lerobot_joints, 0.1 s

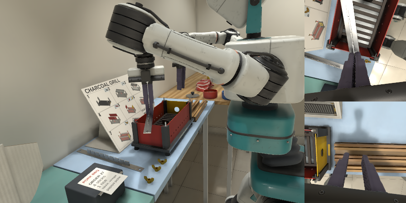R joints 123 61 -110 112 -76 91 -126, 425 -293 1020, 7 -1 -100, -10 -100 0, 30. L joints 120 32 -106 106 115 -85 3, 410 118 1023, 0 1 -100, -91 -41 0, 3. Torso joints 346. Base. Camera 58 763 1279, 45 -85 -29, -89 -44 -8
{"right_j1.pos": 122.6, "right_j2.pos": 60.8, "right_j3.pos": -109.5, "right_j4.pos": 111.5, "right_j5.pos": -75.5, "right_j6.pos": 91.0, "right_j7.pos": -126.2, "right_grip.pos": 24, "left_j1.pos": 120.2, "left_j2.pos": 32.0, "left_j3.pos": -105.9, "left_j4.pos": 106.2, "left_j5.pos": 114.7, "left_j6.pos": -84.8, "left_j7.pos": 3.3, "left_grip.pos": 2, "t1.pos": 346.4, "forward.pos": 0.0, "left.pos": 0.0, "turn_left.pos": 0.0}

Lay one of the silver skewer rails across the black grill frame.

{"right_j1.pos": 122.7, "right_j2.pos": 60.9, "right_j3.pos": -109.4, "right_j4.pos": 111.4, "right_j5.pos": -75.4, "right_j6.pos": 91.0, "right_j7.pos": -126.3, "right_grip.pos": 24, "left_j1.pos": 118.1, "left_j2.pos": 23.1, "left_j3.pos": -103.4, "left_j4.pos": 99.8, "left_j5.pos": 115.4, "left_j6.pos": -84.4, "left_j7.pos": -2.2, "left_grip.pos": 0, "t1.pos": 345.7, "forward.pos": 0.0, "left.pos": 0.1, "turn_left.pos": 0.0}
